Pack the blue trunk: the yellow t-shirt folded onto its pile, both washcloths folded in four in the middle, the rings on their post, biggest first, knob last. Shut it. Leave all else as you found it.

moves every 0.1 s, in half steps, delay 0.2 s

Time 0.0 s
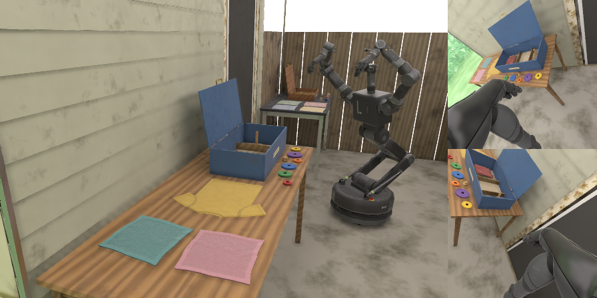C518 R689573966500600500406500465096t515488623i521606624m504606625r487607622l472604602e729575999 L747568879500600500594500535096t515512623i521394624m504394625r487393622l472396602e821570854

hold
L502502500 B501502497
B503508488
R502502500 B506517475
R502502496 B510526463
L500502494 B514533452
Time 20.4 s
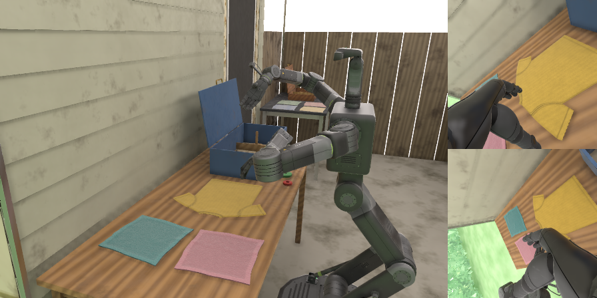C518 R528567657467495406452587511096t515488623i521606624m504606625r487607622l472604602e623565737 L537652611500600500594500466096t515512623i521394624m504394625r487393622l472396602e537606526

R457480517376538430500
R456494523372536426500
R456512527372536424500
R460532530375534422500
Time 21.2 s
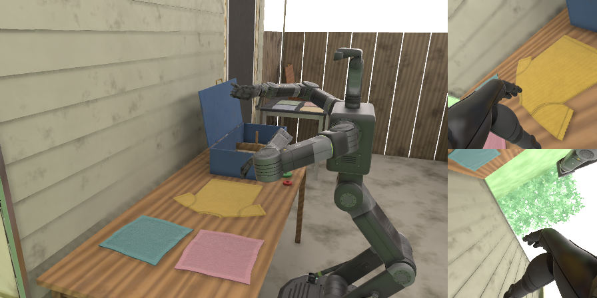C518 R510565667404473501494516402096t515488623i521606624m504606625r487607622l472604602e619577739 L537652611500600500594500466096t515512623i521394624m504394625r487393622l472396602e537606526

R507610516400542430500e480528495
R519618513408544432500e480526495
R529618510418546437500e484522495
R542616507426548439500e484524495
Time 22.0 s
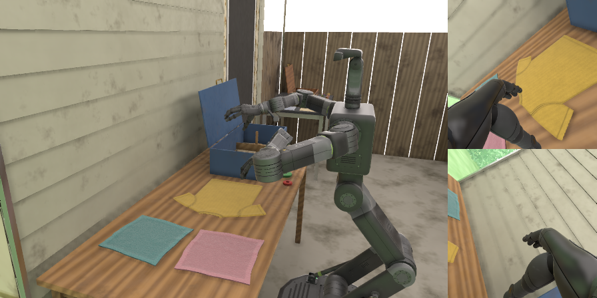C518 R517611674440578520422449464096t515488623i521606624m504606625r487607622l472604602e612588737 L537653611500600500594500466096t515512623i521394624m504394625r487393622l472396602e537607526

R566576502469544458500
R564566500476540462500
R560554502482536467500
R556544501488530473500
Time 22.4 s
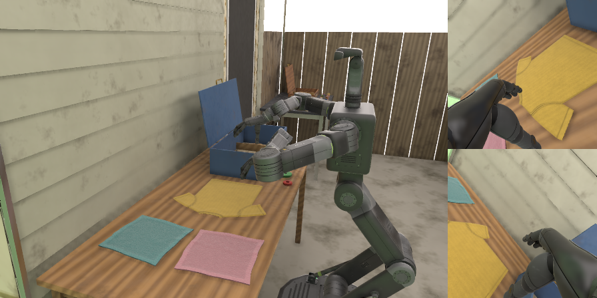C518 R531628673473596508404472504096t515488623i521606624m504606625r487607622l472604602e610591736 L537653611500600500594500466096t515512623i521394624m504394625r487393622l472396602e537606526

R548534501491526477500
R538526500495520482500
R528520502497516486500
R520514501497510490500
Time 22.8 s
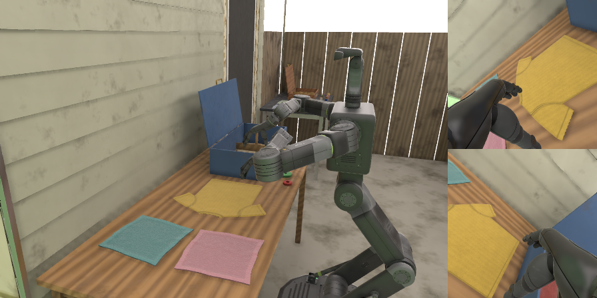C518 R542637673493600502404492527096t515488623i521606624m504606625r487607622l472604602e609594735 L537652611500600500594500466096t515512623i521394624m504394625r487393622l472396602e537606526

hold
R504502500
hold
hold
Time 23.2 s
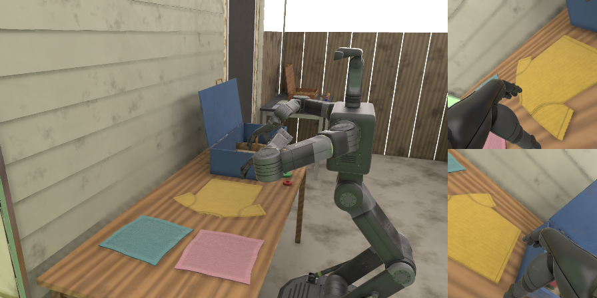C518 R547640673500600500406500535096t515488623i521606624m504606625r487607622l472604602e608594735 L537652611500600500594500466096t515512623i521394624m504394625r487393622l472396602e537606526

R500506500t500501500i500499500m500499500r500499500 L502504500t500499500i500501500m500501500r500501500
R500510502t500502501i500498501m500497500r500497500l500498501 L502508500t500498501i500502501m500503500r500503500l500502501
R500518502t500506502i500497501m500498500 L502514500t500494502i500503501m500502500
R500522504t500504501i500497501m500498500r500498500 L502516500t500497501i500503501m500502500r500502500
R500528502t500505501i500497501r500497500l500498501 L504520500t500495501i500504501r500503500l500502501
R500530504t500509501i500495501m500498500r500495500l500497502 L504522500t500491502i500506502m500502501r500505500l500503502
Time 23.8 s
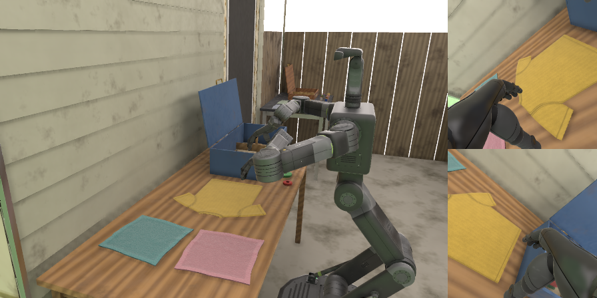C518 R547641674500600500406500535096t515490624i521604625m504604625r488604622l472603603e609595735 L537654611500600500594500466096t515510624i521396625m504396625r488396622l472397603e537607526

R500532504t500502500i500497500m500495500r500496500l500499501 L506524500t500498500i500503500m500505500l500501501
R500532504t500506501i500497501m500497500r500496500l500497502 L504524500t500494501i500503500m500503500r500505500l500503502
R500534502t500518501i500491501m500494500r500497500l500497502 L504524502t500482502i500508501m500505500l500503502
R498532504t500502499i500497499r500496500 L504524500t500500499i500501499m500502500r500504500
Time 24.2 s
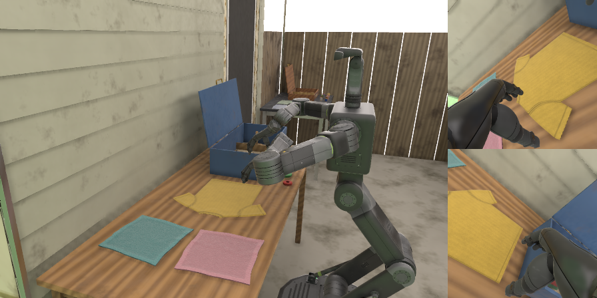C518 R547647674500600500406500535087t515499625i521598626m504602625r488600622l472600604e609598735 L538658611500600500594500466087t515502626i521402626m504398626r488400622l472400604e538609526

R500534504i500500499m500495500r500496500l501496502 L504524500t500503498i500502499m500505500r500503500l501504502
R500532504t500494498i500502498m500495500r500495500l500496502 L504524500m500504500r500505500l500504502
R500532502i500497499m500495500r500496500l500497501e500512498 L504524500t500501499i500503500m500505500l500503501
R498532504t500504500i500496500m500495500r500495500l500496502e500510498 L504522500t500496500i500505500m500505500r500505500l500504502
